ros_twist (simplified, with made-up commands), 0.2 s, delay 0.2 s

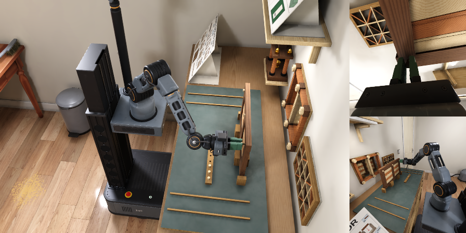R 573 -353 255, 100 1 0, -1 100 0, 11. Base. Camera 459 -1241 1322, -12 69 -72, 99 14 -3

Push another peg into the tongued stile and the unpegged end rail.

twist: {linear: {x: 0.005, y: 0.003, z: -0.002}, angular: {x: 0.00, y: 0.00, z: 0.00}}
gripper: {position: 0.006}
cmd_vel: {linear: {x: 0.000, y: 0.000}, angular: {z: 0.00}}
